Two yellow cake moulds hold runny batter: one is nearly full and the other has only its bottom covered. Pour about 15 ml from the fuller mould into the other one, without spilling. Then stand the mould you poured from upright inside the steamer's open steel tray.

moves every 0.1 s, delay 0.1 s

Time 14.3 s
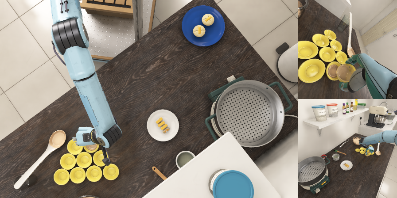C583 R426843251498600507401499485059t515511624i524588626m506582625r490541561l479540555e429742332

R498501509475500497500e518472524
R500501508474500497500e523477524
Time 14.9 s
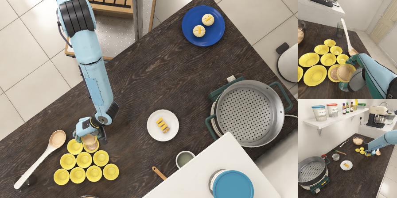C583 R426845253504594466401498486059t515511624i524588626m506582625r490541561l479540555e439730343

R500502505482500497500
R500501503488500498500
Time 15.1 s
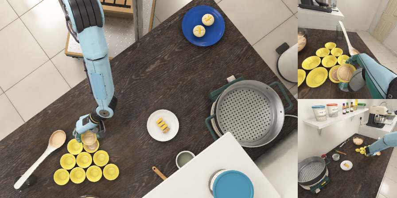C583 R426845253505589454401499486059t515511624i524588626m506582625r490541561l479540555e445730346

hold
hold
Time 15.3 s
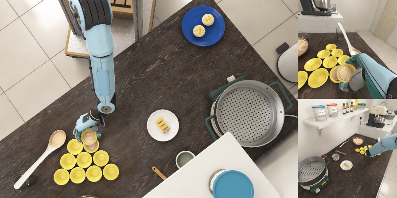C583 R426846253507584447401499486059t515511624i524588626m506582625r490541561l479540555e450731349

hold
hold
